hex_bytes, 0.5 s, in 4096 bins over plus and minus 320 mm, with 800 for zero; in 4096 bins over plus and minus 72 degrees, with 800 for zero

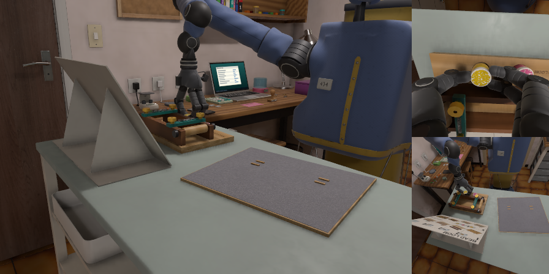R -59 276 1141, 0 100 0, 59 0 -81, 31, tips 0 -28 159, 15 25 160, -15 25 160. Base. Camera 319, 0 29 96, 100 0 0

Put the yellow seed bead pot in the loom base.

80080084D800800800E55800800800800800800800800800800800800
